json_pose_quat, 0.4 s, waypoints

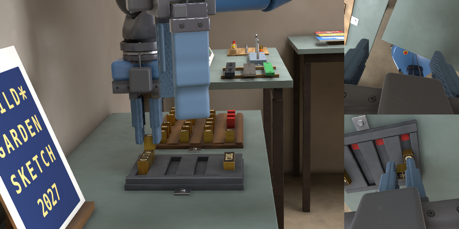R 551 -99 896, -1 0 -100, 96 -26 -1, 16. L 550 265 1028, 0 0 -100, 0 -100 0, 94. Base. Camera 630 779 1125, -13 -97 -22, -99 14 -5
{"right": {"position": [0.551, -0.099, 0.896], "rotation": [0.001, -0.794, -0.607, 0.004], "gripper": 0.016}, "left": {"position": [0.550, 0.265, 1.028], "rotation": [0.000, -1.000, 0.000, 0.000], "gripper": 0.094}, "base": [0.000, 0.000, 0.000]}

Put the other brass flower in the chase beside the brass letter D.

{"right": {"position": [0.566, -0.082, 0.889], "rotation": [0.002, -0.795, -0.607, 0.000], "gripper": 0.000}}
